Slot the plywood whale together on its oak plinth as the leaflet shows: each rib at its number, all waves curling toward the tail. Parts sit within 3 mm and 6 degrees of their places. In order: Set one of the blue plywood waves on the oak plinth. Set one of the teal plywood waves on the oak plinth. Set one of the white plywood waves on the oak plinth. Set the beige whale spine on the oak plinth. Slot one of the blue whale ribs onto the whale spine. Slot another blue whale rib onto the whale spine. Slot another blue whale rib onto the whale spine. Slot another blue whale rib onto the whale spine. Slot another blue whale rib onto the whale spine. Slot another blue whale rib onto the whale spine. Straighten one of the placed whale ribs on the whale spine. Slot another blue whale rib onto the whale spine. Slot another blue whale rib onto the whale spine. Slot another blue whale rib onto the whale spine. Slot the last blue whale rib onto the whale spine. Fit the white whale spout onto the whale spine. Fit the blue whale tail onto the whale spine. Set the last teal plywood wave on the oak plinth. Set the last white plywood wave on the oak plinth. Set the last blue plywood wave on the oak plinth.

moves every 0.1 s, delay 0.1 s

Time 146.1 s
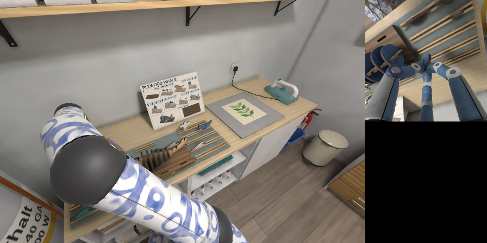C543 R420631337500600500410500544000t500489645i505505645m495505644e472545280

R548487521500480499500e527485507
R549490520500481499500e527487508
R550493521500481499500e526488509
R550496521500480499500e524490509
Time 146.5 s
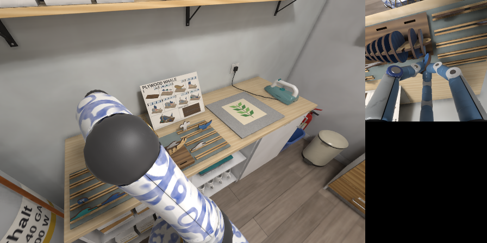C543 R440626346500600500401500516000t500489645i505505645m495505644e484537283

R549499521500480499500
R550502521500480499500
R550505521500480499500
R548510521500480499500
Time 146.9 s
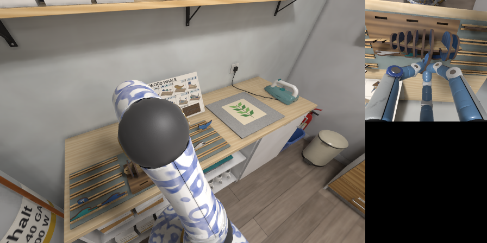C543 R461625355500600499401500487000t500489645i505505645m495505644e494534288

R546514520500481499500
R543518518500482500500
R537521516500483500500
R524520511501489499500e494505511
